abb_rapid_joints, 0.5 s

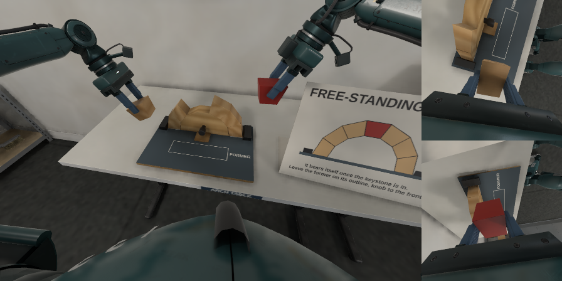R joints 110 37 -95 81 -58 81 -45, 522 -120 249, 1 42 -91, -100 1 0, 49. L joints 108 54 -107 77 124 -81 -71, 526 292 169, 0 -42 -91, -100 0 -1, 49. Torso joints 266. Base. Camera 110 8 453, 69 6 -72, 9 -100 0
T_ROB_R: MoveAbsJ [109.7,37.2,-95.1,80.7,-57.8,81.4,-45.3], vmax, fine, tool0;
T_ROB_R: g_MoveTo 49.4;
T_ROB_L: MoveAbsJ [107.7,54.4,-106.7,77.1,123.8,-81.1,-70.8], vmax, fine, tool0;
T_ROB_L: g_MoveTo 49.1;
Set_torso [265.6];
Set_base [0.0,0.0,0.0];

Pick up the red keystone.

T_ROB_R: MoveAbsJ [109.7,37.3,-95.1,80.8,-57.8,81.4,-45.3], vmax, fine, tool0;
T_ROB_R: g_MoveTo 39.5;
T_ROB_L: MoveAbsJ [107.8,54.5,-106.7,77.3,123.8,-81.1,-70.7], vmax, fine, tool0;
T_ROB_L: g_MoveTo 39.1;
Set_base [20.0,43.5,-3.5];
